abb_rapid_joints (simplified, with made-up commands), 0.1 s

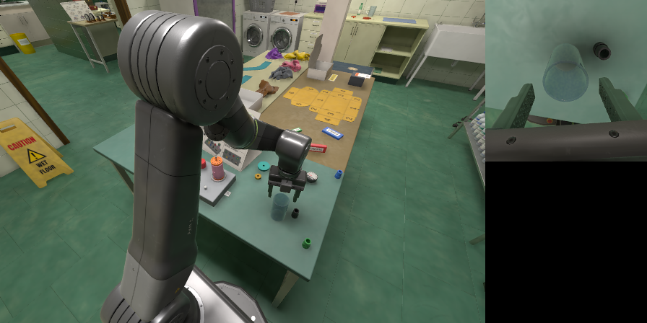R joints 88 34 93 0 52 -22, 12 -460 133, 0 0 -100, -91 -41 0, 75. Torso joints 472. Base. Head -52 45. Camera -121 -67 696, 43 -56 -71, -79 -62 0
MoveAbsJ [87.7,34.4,93.2,-0.2,52.5,-21.6], v10, fine, tool0;
g_MoveTo 74.9;
Set_torso [472.1];
Set_base [0.0,0.0,0.0];
Set_head [-52.0,45.1];

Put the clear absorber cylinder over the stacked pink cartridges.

MoveAbsJ [87.7,34.9,93.3,-0.2,51.8,-21.6], v20, fine, tool0;
Set_base [0.1,0.0,0.0];
